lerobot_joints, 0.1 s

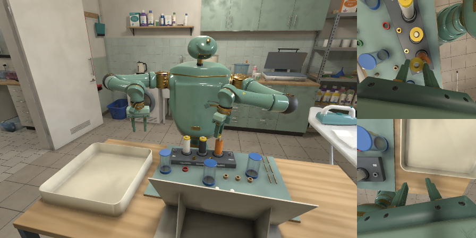R joints 101 61 -92 121 128 -110 76, 407 -264 1046, 1 0 -100, 34 -94 1, 45. L joints 86 44 -76 126 130 -114 4, 366 137 1043, -4 -13 -99, -91 42 -2, 34. Torso joints 354. Base. Camera 1211 116 1479, -90 -19 -40, -21 98 0
{"right_j1.pos": 100.9, "right_j2.pos": 60.7, "right_j3.pos": -91.5, "right_j4.pos": 121.1, "right_j5.pos": 128.3, "right_j6.pos": -110.4, "right_j7.pos": 76.2, "right_grip.pos": 41, "left_j1.pos": 86.4, "left_j2.pos": 44.2, "left_j3.pos": -75.6, "left_j4.pos": 125.9, "left_j5.pos": 130.0, "left_j6.pos": -114.3, "left_j7.pos": 4.3, "left_grip.pos": 31, "t1.pos": 353.7, "forward.pos": 0.0, "left.pos": 0.0, "turn_left.pos": 0.0}

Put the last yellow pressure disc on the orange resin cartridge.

{"right_j1.pos": 100.9, "right_j2.pos": 60.7, "right_j3.pos": -91.5, "right_j4.pos": 121.1, "right_j5.pos": 128.3, "right_j6.pos": -110.4, "right_j7.pos": 76.2, "right_grip.pos": 41, "left_j1.pos": 86.7, "left_j2.pos": 44.1, "left_j3.pos": -76.9, "left_j4.pos": 131.4, "left_j5.pos": 129.4, "left_j6.pos": -112.5, "left_j7.pos": 9.0, "left_grip.pos": 27, "t1.pos": 353.7, "forward.pos": 0.2, "left.pos": 0.1, "turn_left.pos": 0.0}
